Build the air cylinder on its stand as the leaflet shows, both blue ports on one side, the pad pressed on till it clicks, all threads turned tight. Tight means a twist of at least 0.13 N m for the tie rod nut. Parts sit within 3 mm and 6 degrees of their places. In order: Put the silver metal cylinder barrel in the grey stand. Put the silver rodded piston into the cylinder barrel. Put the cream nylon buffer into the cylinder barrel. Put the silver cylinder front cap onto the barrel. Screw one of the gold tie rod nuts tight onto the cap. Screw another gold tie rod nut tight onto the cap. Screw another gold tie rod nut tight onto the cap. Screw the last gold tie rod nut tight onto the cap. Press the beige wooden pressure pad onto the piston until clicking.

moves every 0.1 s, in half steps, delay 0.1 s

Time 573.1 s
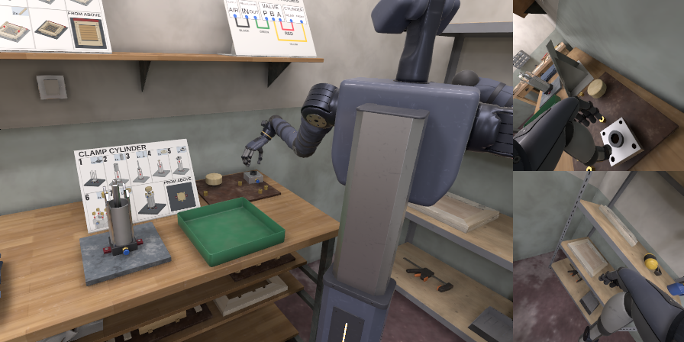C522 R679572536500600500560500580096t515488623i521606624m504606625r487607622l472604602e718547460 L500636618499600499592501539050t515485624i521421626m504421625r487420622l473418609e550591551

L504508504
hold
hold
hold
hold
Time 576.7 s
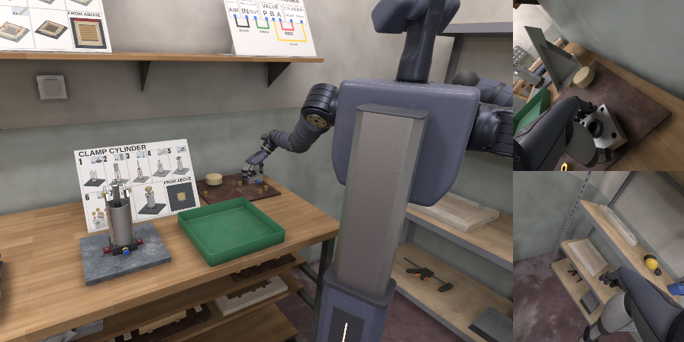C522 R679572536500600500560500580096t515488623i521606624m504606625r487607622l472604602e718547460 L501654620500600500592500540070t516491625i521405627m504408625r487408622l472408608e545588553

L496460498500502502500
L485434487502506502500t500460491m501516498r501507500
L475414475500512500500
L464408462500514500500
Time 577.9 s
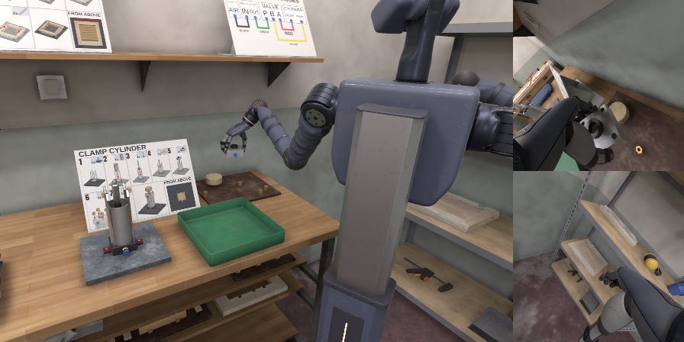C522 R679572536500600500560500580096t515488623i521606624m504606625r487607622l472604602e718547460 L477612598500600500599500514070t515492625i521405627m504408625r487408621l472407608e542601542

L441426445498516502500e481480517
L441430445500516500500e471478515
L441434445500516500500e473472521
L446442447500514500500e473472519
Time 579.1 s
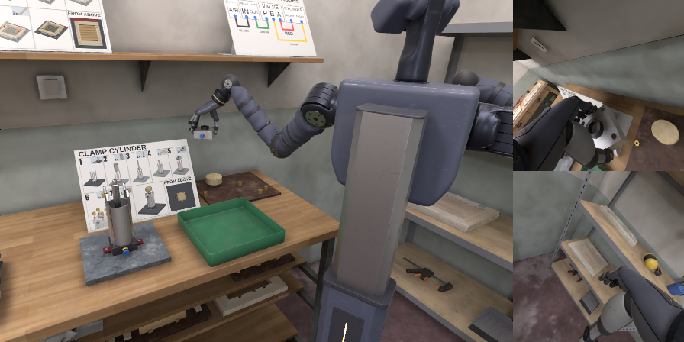C522 R679572536500600500560500580096t515488623i521606624m504606625r487607622l472604602e718547460 L450587573500600500600500493070t515492624i521405627m504408625r487408621l472407608e528592547

hold
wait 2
L502494498
hold
L502494498
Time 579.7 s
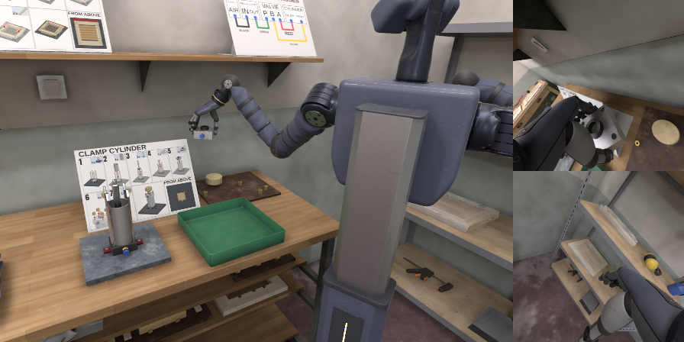C522 R679572536500600500560500580096t515488623i521606624m504606625r487607622l472604602e718547460 L450587573500600499600500493071t515492624i520404627m504408625r487408621l472407608e528592547

hold
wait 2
B500500507
B500500519
B500500533
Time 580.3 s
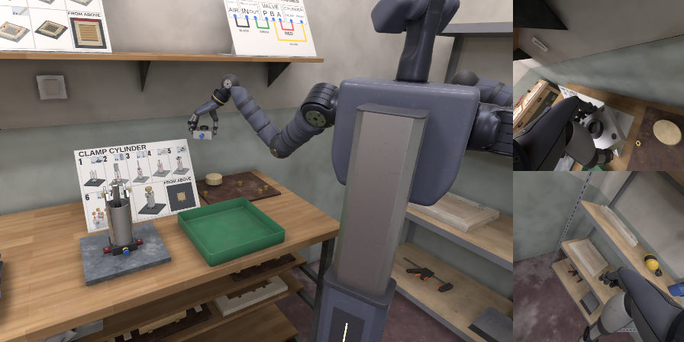C522 R678572537500600500559500580096t515488623i521606624m504606625r487607622l472604602e718547461 L449587571500600499600500494071t515492624i520404627m504408625r487408621l472407608e527592546

R496498500 L496498498 B500500546
B500500556
L496498496 B500500564
R500500500 B500500569
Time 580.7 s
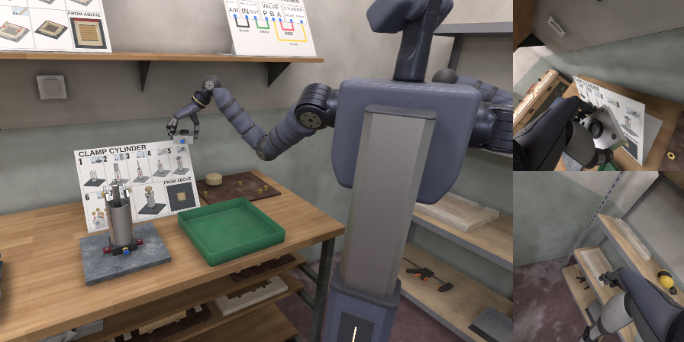C522 R662572549500600500547500588096t515488623i521606624m504606625r487607622l472604602e714547478 L431587549500600499600500509071t515492624i520404627m504408625r487408621l472407608e514592538

B500500573
B500500574
R500500498 B500500572
B500500568
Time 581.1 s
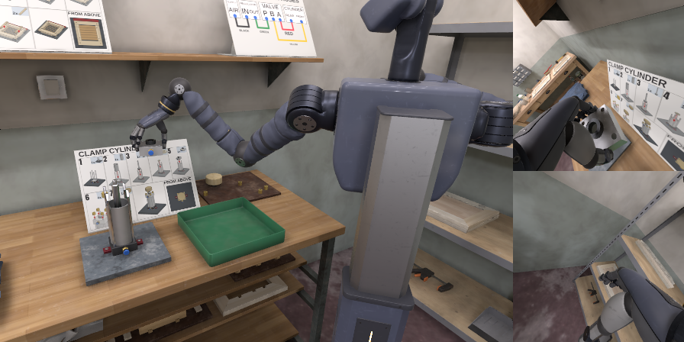C522 R636572563500600500526500597096t515488623i521606624m504606625r487607622l472604602e702547505 L410587511500600499595500531071t515492624i520404627m504408625r487408621l472407608e494592519

B500500561
B500500553
B500500542
R506500500 L504494502 B500500529
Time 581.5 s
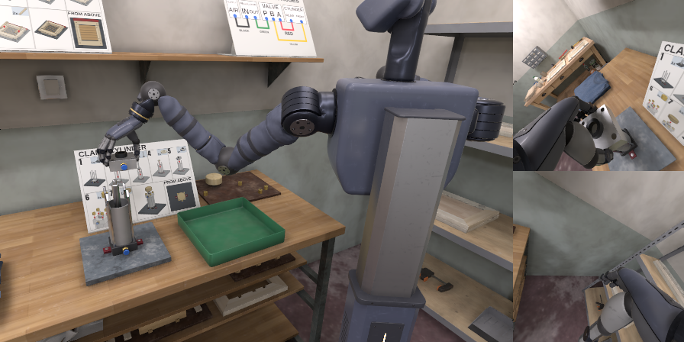C522 R612572570500600500508500600096t515488623i521606624m504606625r487607622l472604602e688547526 L400587478500600500588500547071t515492624i520404627m504408625r487408621l472407608e481592500

R506500500 B500500516
R508500500 L506494504
hold
hold
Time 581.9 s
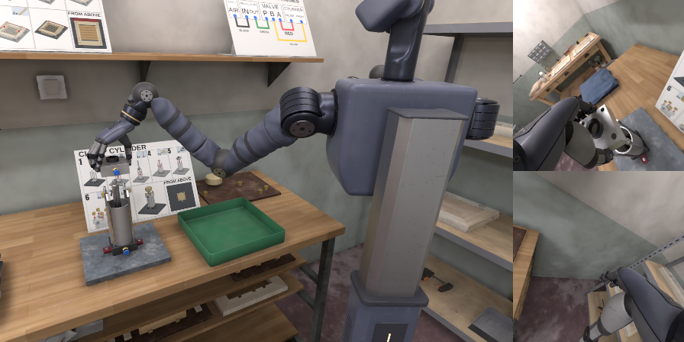C522 R607572571500600500504500600096t515488623i521606624m504606625r487607622l472604602e683547531 L399587470500600500586500551071t515492624i520404627m504408625r487408621l472407608e478592493

hold
hold
L498500494
L498502490502500500500
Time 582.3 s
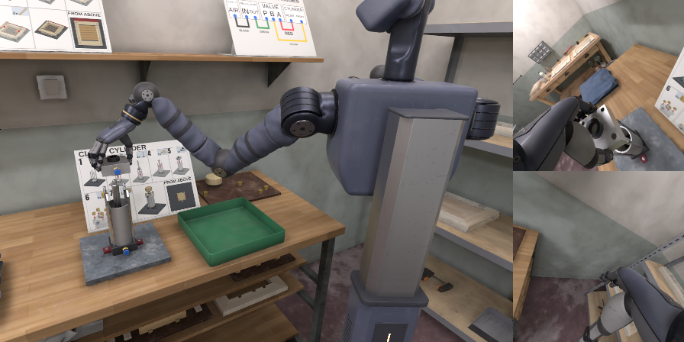C522 R608572571500600500504500600096t515488623i521606624m504606625r487607622l472604602e683547531 L399587471500600500586500551071t515492624i520404627m504408625r487408621l472407608e478592494

L500508490
L500514494
L500526498
L500534498
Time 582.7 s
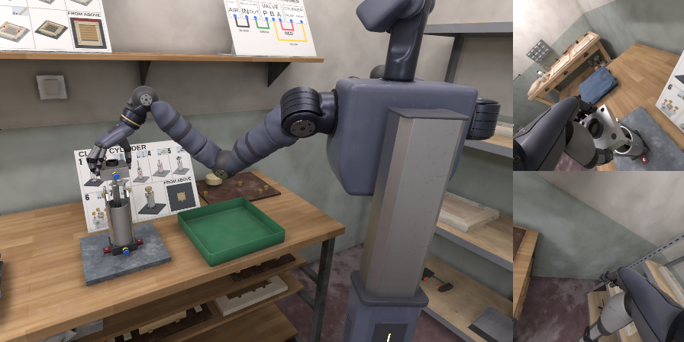C522 R608572571500600500504500600096t515488623i521606624m504606625r487607622l472604602e683547531 L399590469500600500586500551071t515492624i520404627m504408625r487408621l472407608e478593493

L502530500
L502522500
L502516498
L502514498
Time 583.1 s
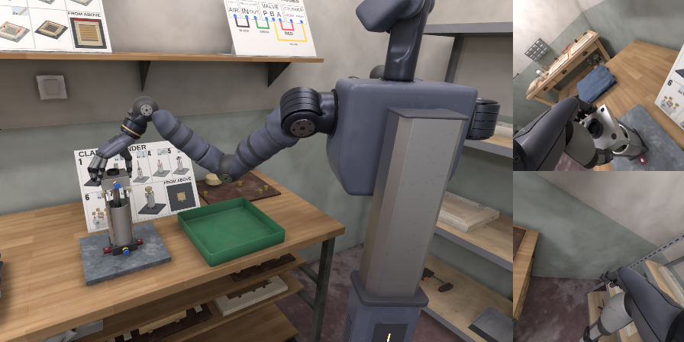C522 R608572571500600500504500600096t515488623i521606624m504606625r487607622l472604602e683547531 L398597469500600501586499551071t514492624i520404627m504408625r487408621l472407608e482596493

L502506500
hold
hold
hold
L502496498502498500500
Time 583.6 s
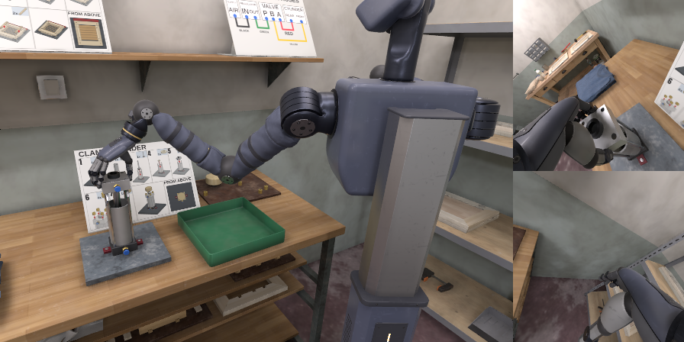C522 R608572571500600500504500600096t515488623i521606624m504606625r487607622l472604602e683547531 L399599469500600500586500551071t514492624i520404627m504408625r487408621l472407608e483597493

Li500514502r500508501
L502500500
L502504500
L502506500r500506500
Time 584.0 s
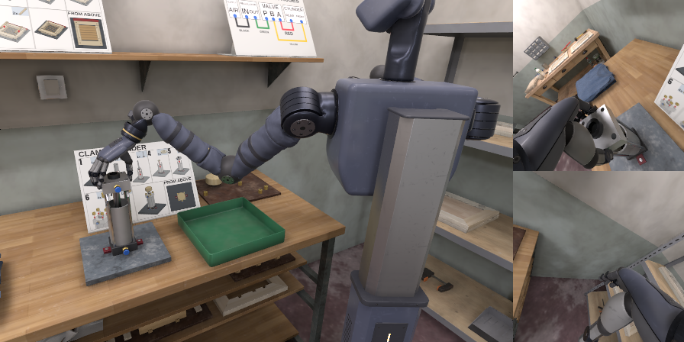C522 R608572571500600500504500600096t515488623i521606624m504606625r487607622l472604602e683547531 L399600469500600501585499552071t515492624i520404627m504408625r487408622l472407608e483597493

L502506500
L502506500
L502506500
L502506500
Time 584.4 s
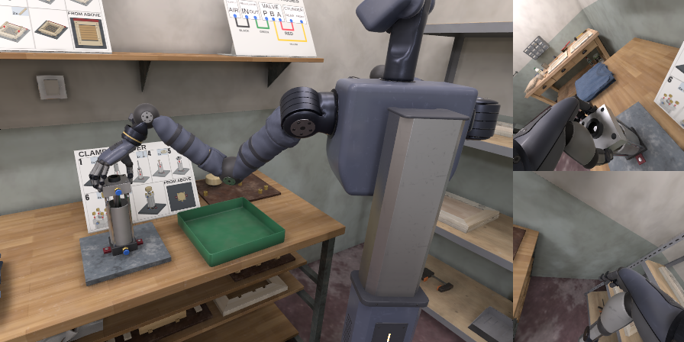C522 R608572571500600500504500600096t515488623i521606624m504606625r487607622l472604602e683547531 L399602469500600501586499552071t515492624i520404627m504408625r487408622l472407608e484598493

L502508500
L502508498
L502506498
L502506500
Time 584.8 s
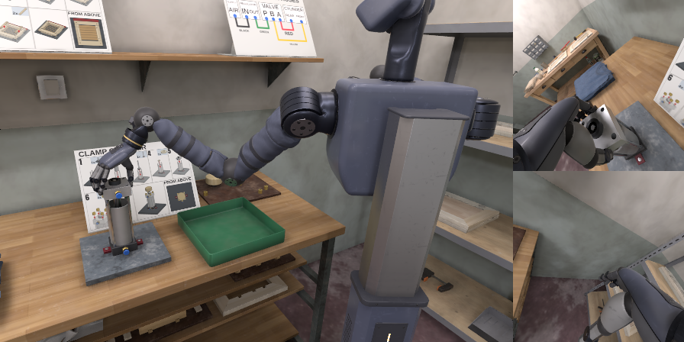C522 R608572571500600500504500600096t515488623i521606624m504606625r487607622l472604602e683547531 L399604469500600501586499552071t515492624i520404627m504408625r487408622l472407608e485599493

L502506500
L502506500
L502506500
L502508500
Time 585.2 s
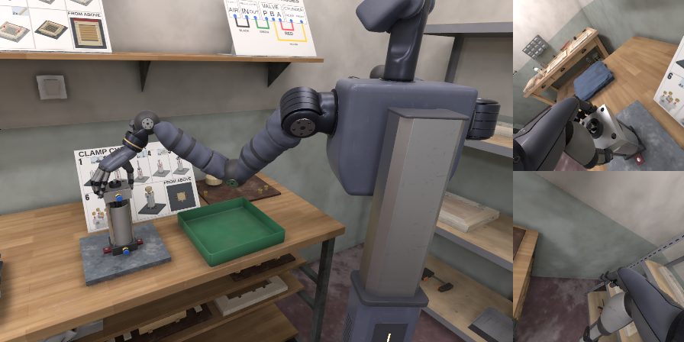C522 R608572571500600500504500600096t515488623i521606624m504606625r487607622l472604602e683547531 L399606469500600501585499552071t515492624i520404627m504408625r487408622l472407608e486600493

L502508500
L502506500
L502506500
L502506500
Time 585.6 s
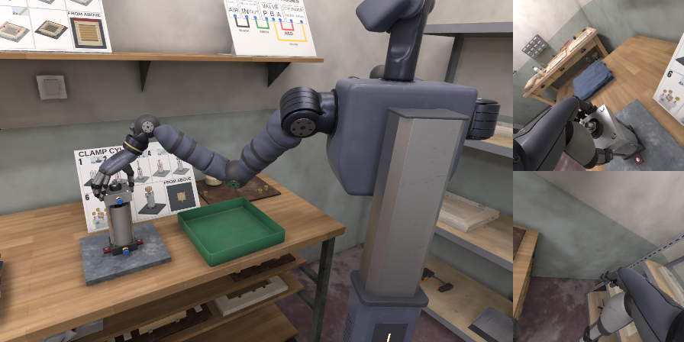C522 R608572571500600500504500600096t515488623i521606624m504606625r487607622l472604602e683547531 L399609469500600501586499552071t515492624i520404627m504408625r487408622l472407608e487601493

L502508500
L502508498
L502506498
L502506500
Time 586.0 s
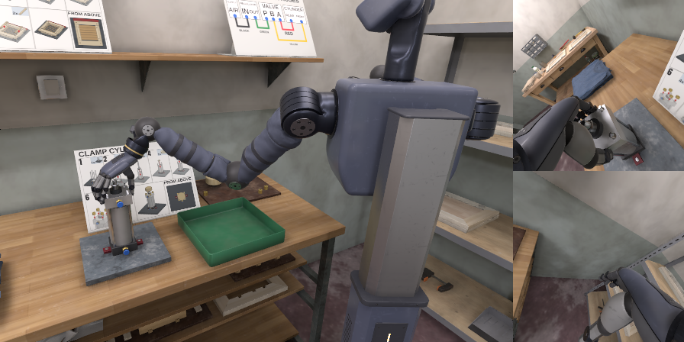C522 R608572571500600500504500600096t515488623i521606624m504606625r487607622l472604602e683547531 L399611469500600501586499552071t515492624i520404627m504408625r487408622l472407608e488602493

L502506500
L502502500
L502500500t501460491m501516499r501507501
hold
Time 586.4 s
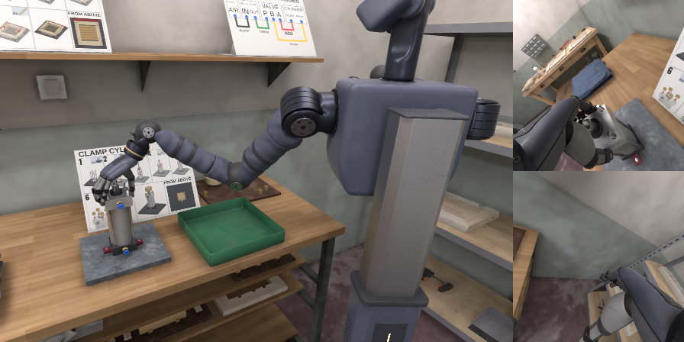C522 R608572571500600500504500600096t515488623i521606624m504606625r487607622l472604602e683547531 L399613469500600501585500552071t515492624i520404627m504408625r487408622l472407608e489603493

hold
L500502500t500479498i500507501m501508500r500504500
L500498500t500500499i499500500m499500500r499500500
L500486500t500501500i500498500m500499500r500498500l500499499
L500470500t500502500i500498500m500498500r500497500l500497499
L502446498t500503500i500499500m500497500r500496500l500496498
L502432498t500509499i500496499m500492500r500492500l500495498
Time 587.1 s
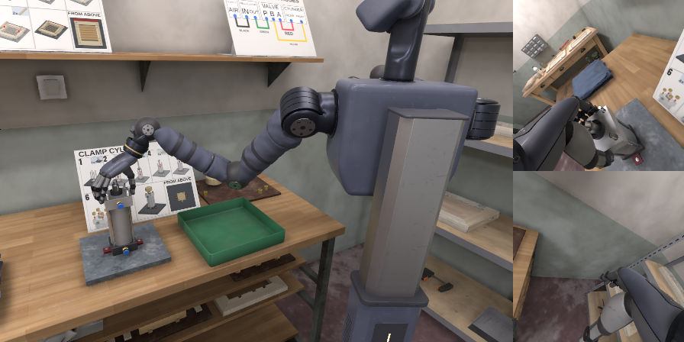C522 R608572571500600500504500600096t515488623i521606624m504606625r487607622l472604602e683547531 L399610469500600501586499552076t515495624i520403627m504406626r487406622l472406607e488601493

L500432500t500516499i500495499m500490500r500491500l500494497
L500440500t500512500i501495499m500494500r500494499e470476497
L500456500t501505500i501495498m500500499r500500499
L500472500t501499501
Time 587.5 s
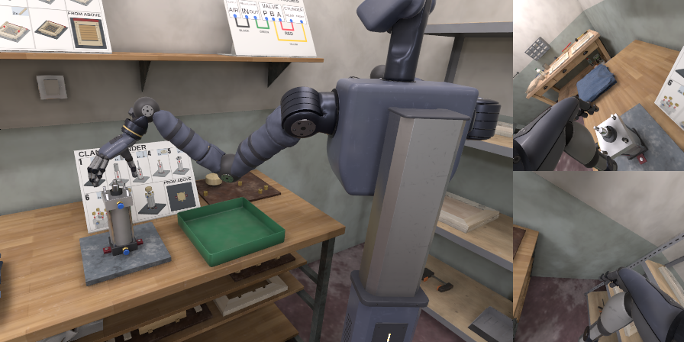C522 R608572571500600500504500600096t515488623i521606624m504606625r487607622l472604602e683547531 L399595469500600501585499552096t514510624i521398626m504397626r487396622l472399604e481596493

L500486500m500501500l500501500
L500496500i500500501
Lt500499500i500502501
Li500504501
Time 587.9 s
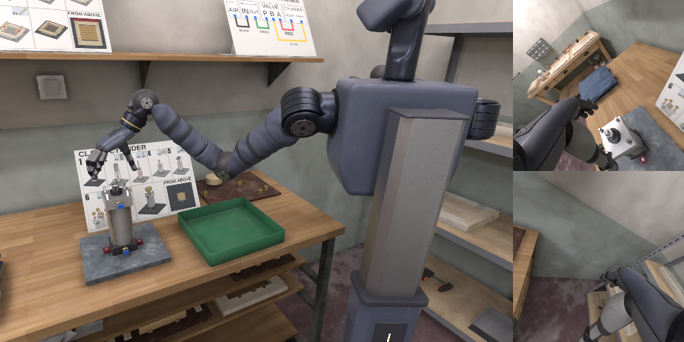C522 R608572571500600500504500600096t515488623i521606624m504606625r487607622l472604602e683547531 L399592469500600501585499552096t515508624i521394624m504398625r487398621l473401605e479594493

hold
hold
L500500500
hold
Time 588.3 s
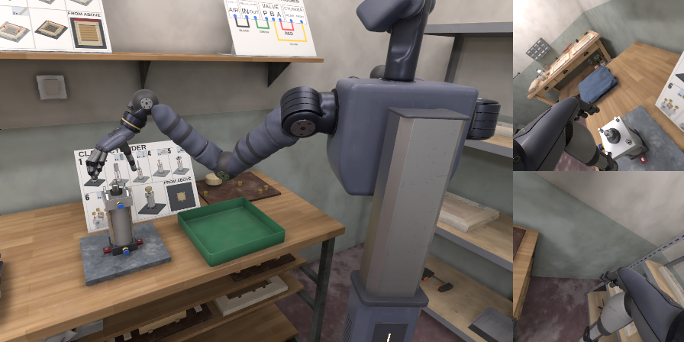C522 R608572571500600500504500600096t515488623i521606624m504606625r487607622l472604602e683547531 L399592469500600501586499552093t515508624i521403627m504398625r487398621l473403606e480594493

L498500500i500496499
hold
L500500500
hold
Lm500501500
Lt499501500i498499499m500515499r500508501l499498499
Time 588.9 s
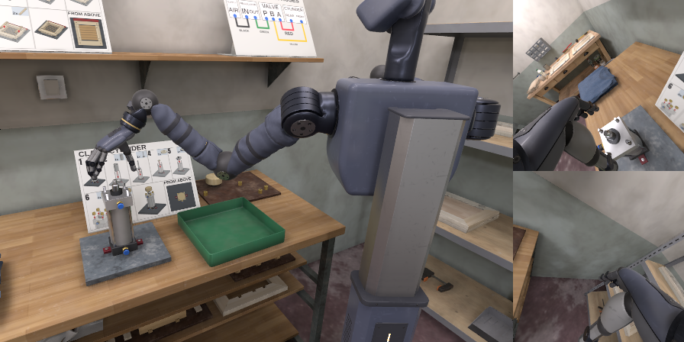C522 R608572571500600500504500600096t515488623i521606624m504606625r487607622l472604602e683547531 L399592469500600501585499552094t515508624i521399626m504398625r487398621l473403606e479594493

Lt500503500i496497499m501543484r500531495l501517504
Lt500503499i495496498m502553461r502557471l505547494
Lt500503499i496495498m502537455r503550453l507557467
Lm502515467r502526457l503536452
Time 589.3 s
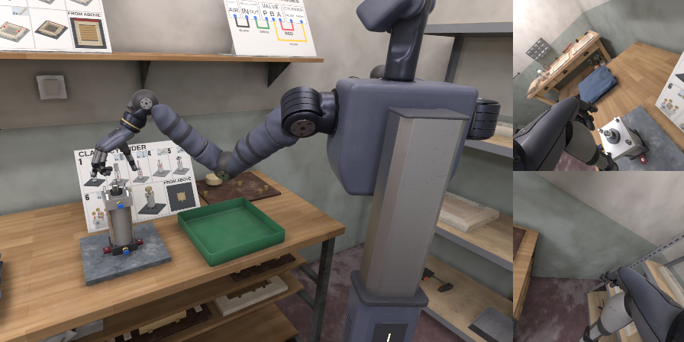C522 R608572571500600500504500600096t515488623i521606624m504606625r487607622l472604602e683547531 L399592469500600501585499552072t515510623i517398625m505450598r488447604l476439606e480594493

Ll501511464
Li500498499m500501495l500500486
Lr500500498l500499496
Lr500500498l500499497
